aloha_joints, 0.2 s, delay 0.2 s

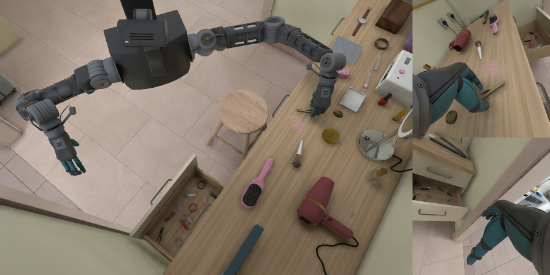R joints 0 80 41 128 86 -98 32, 391 -400 501, 0 0 -100, 100 0 0, 96, tips 15 -12 123, 21 106 124, 4 106 125, -13 107 122. L joints 63 87 -44 81 107 -78 -34, 493 582 430, 0 0 -100, -88 47 0, 22, tips 15 -21 124, 15 -72 126, 6 -44 75, -10 -40 66. Torso joints 245. Base. Camera 894 -40 1489, -38 12 -92, 34 94 -2
[1.100, 1.526, -0.765, 1.418, 1.861, -1.367, -0.590, 0.23, 0.015, -0.021, 0.124, 0.015, -0.072, 0.126, 0.006, -0.044, 0.075, -0.010, -0.040, 0.066, -0.002, 1.392, 0.713, 2.239, 1.494, -1.703, 0.551, 1.00, 0.015, -0.012, 0.123, 0.021, 0.106, 0.124, 0.004, 0.106, 0.125, -0.013, 0.107, 0.122, 0.245, 0.000, 0.000, 0.000]

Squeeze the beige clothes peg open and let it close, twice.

[1.083, 1.540, -0.773, 1.429, 1.876, -1.344, -0.596, 0.24, 0.015, -0.021, 0.124, 0.015, -0.073, 0.126, 0.006, -0.044, 0.075, -0.010, -0.040, 0.066, -0.002, 1.392, 0.714, 2.239, 1.495, -1.705, 0.550, 1.00, 0.015, -0.012, 0.123, 0.021, 0.106, 0.124, 0.004, 0.106, 0.125, -0.013, 0.107, 0.122, 0.245, 0.000, 0.000, 0.000]
